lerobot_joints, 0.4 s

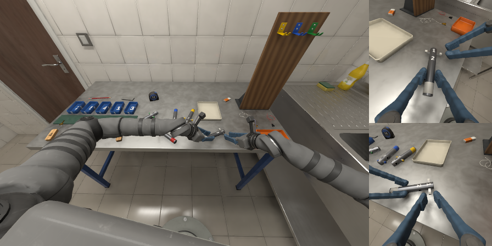R joints 49 56 -69 120 -154 53 19, 562 -146 37, 60 44 -67, 60 -80 0, 17. L joints 64 34 -88 109 -152 47 22, 552 -41 22, 45 -61 -65, -80 -60 0, 24. Head 11 46. Camera 99 16 578, 68 13 -72, 19 -98 0
{"right_j1.pos": 49.0, "right_j2.pos": 56.0, "right_j3.pos": -68.8, "right_j4.pos": 119.5, "right_j5.pos": -154.0, "right_j6.pos": 53.1, "right_j7.pos": 19.0, "right_grip.pos": 14, "left_j1.pos": 64.1, "left_j2.pos": 34.4, "left_j3.pos": -88.1, "left_j4.pos": 108.9, "left_j5.pos": -152.2, "left_j6.pos": 47.4, "left_j7.pos": 22.2, "left_grip.pos": 19, "pan.pos": 11.0, "tilt.pos": 46.0}

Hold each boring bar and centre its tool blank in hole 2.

{"right_j1.pos": 48.6, "right_j2.pos": 54.0, "right_j3.pos": -68.9, "right_j4.pos": 117.1, "right_j5.pos": -154.2, "right_j6.pos": 52.2, "right_j7.pos": 18.9, "right_grip.pos": 14, "left_j1.pos": 64.0, "left_j2.pos": 34.3, "left_j3.pos": -87.9, "left_j4.pos": 108.9, "left_j5.pos": -152.6, "left_j6.pos": 47.6, "left_j7.pos": 22.4, "left_grip.pos": 10, "pan.pos": 11.1, "tilt.pos": 45.9}
